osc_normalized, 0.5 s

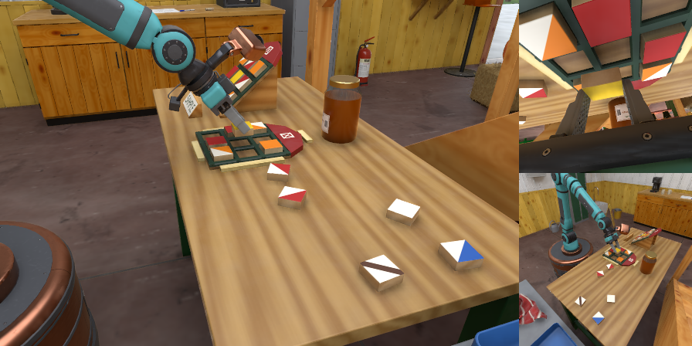R 716 230 69, 59 19 -79, -32 95 0, 43. Camera 815 -597 404, -6 87 -49, 100 7 0

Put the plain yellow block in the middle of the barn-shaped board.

[-0.013, 0.035, -0.048, -0.011, -0.003, 0.025, 0.40]
